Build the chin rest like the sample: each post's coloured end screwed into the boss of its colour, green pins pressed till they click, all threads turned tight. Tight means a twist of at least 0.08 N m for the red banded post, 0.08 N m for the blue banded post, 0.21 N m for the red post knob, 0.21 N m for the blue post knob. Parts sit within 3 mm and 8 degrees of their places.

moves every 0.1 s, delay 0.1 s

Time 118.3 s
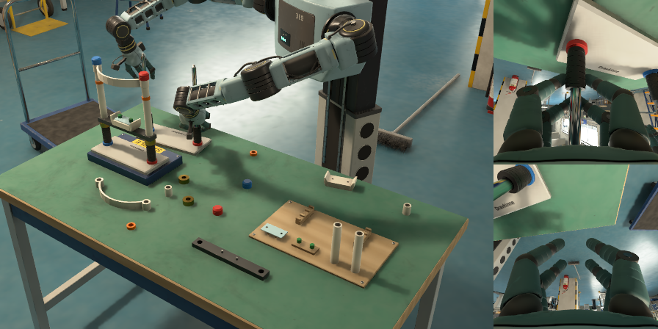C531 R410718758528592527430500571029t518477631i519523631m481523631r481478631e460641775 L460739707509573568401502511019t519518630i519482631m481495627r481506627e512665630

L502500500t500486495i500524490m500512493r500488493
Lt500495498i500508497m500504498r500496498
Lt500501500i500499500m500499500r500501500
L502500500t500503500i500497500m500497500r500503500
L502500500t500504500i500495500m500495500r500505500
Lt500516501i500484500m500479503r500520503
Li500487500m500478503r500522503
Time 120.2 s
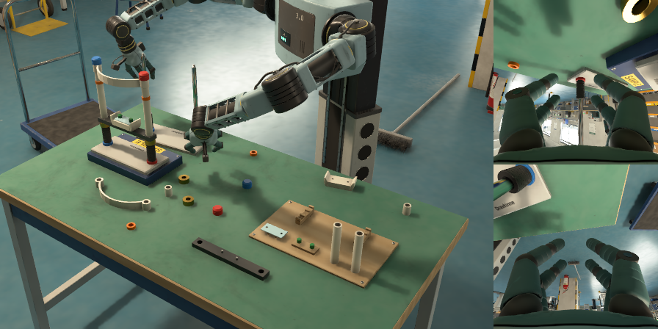C531 R410718758528592527430501571029t518477631i519523631m481523631r481478631e459641775 L468737665492573567401501487049t518533631i519468631m481467631r481532631e527655592

L532507423500482500500
L532507424500482500500
L532507424500482500500
L532507424500482500500
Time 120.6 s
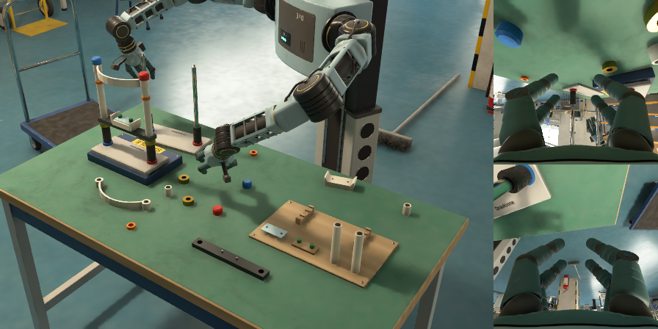C531 R410718758528592527430501571029t518477631i519523631m481523631r481478631e459641775 L478739639477573564406500467049t518533631i519468631m481467631r481532631e546653577

L532507424500482500500
L530507428500483500500e548499491
L528506433500484500500e541497494
L524505443500486500500
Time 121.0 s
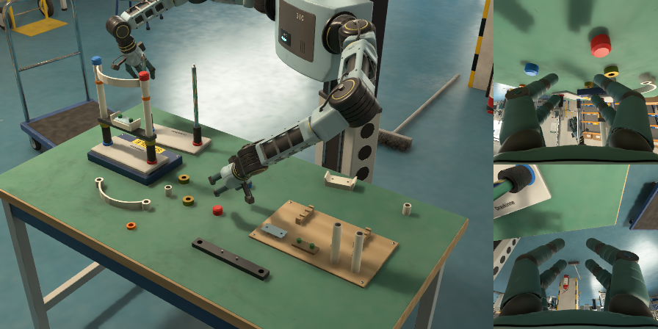C531 R410718758528592527430501571029t518477631i519523631m481523631r481478631e459641774 L487741614465573558415500448049t518533631i519468631m481467631r481532631e566653572

L519504455500489500500
L512503471499493500500
hold
hold
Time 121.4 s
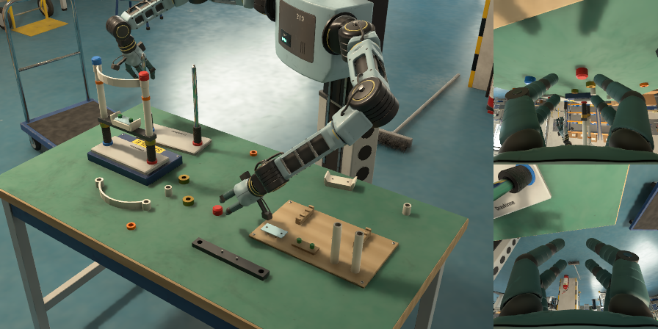C531 R410718757528592527430500571029t518477631i519523631m481523631r481478631e459641775 L493743598457573553422500437049t518533631i519468631m481467631r481532631e575653571

hold
L501499500
hold
B502497500
B506487500
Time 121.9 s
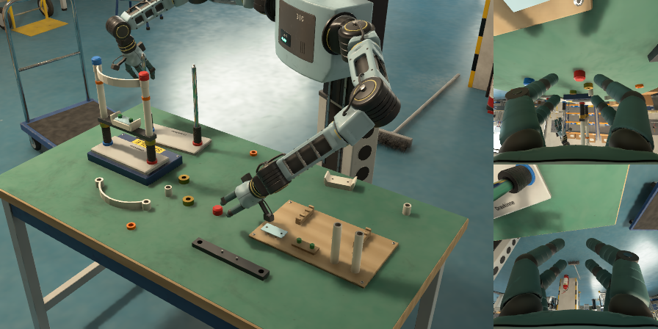C531 R410718757528592527430500571029t518477631i519523631m481523631r481478631e459641775 L494743596456573552423500436049t518533631i519468631m481467631r481532631e576652571

B512474499
L498499503500500500500 B518461499
B523453499
L498499503 B526448499
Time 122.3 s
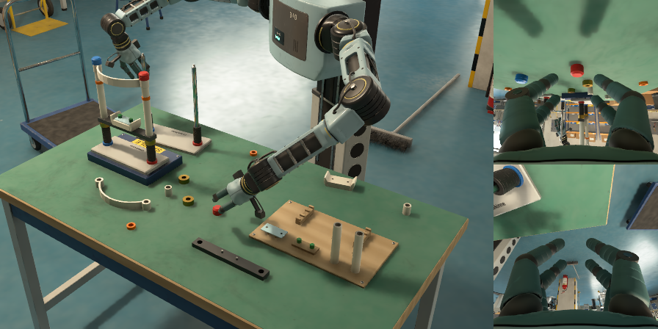C531 R402717764527592527430500571029t518477631i519523631m481523631r481478631e451641781 L485743602456573552423500436049t518533631i519468631m481467631r481532631e567652577

B526447498
B524450499
B520458499
B514469499
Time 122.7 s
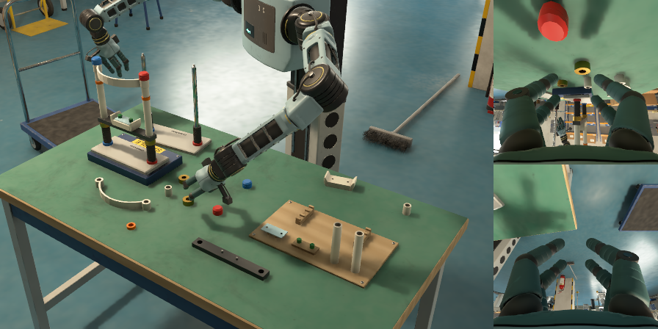C531 R381718780528592527430501571029t518477631i519523631m481523631r481478631e431641796 L464743618457573552423500436049t518533631i519468631m481467631r481532631e547653592

B508483499
hold
hold
hold
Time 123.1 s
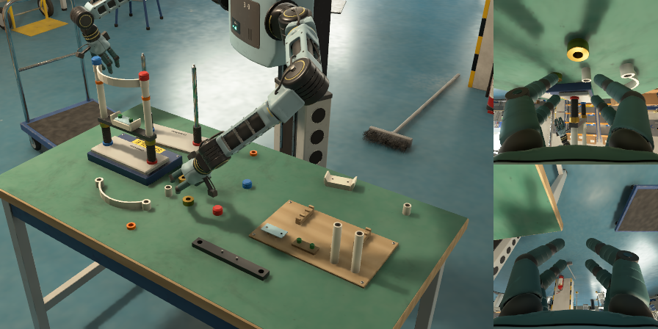C531 R373718786528592526430501572029t518477631i519523631m481523631r481478631e424641803 L456743624457573552423500437049t518533631i519468631m481467631r481532631e539653597

hold
hold
hold
hold
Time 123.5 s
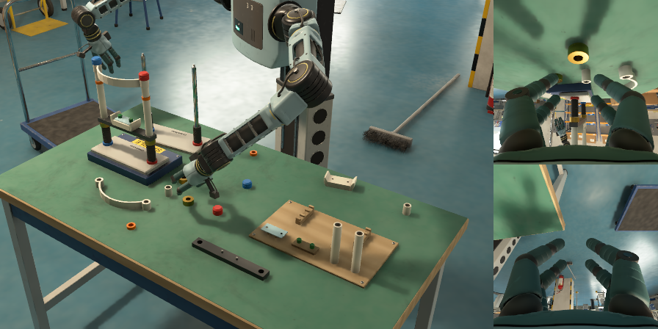C531 R374718785528592527430500572029t518477631i519523631m481523631r481478631e424641802 L457743623457573553423500437049t518533631i519468631m481467631r481532631e539653597

hold
L501511499t500496500i500503500m500503500r500497500
L499522498i500507499m500507499r500493499
L499529498i500503500m500503500r500498500
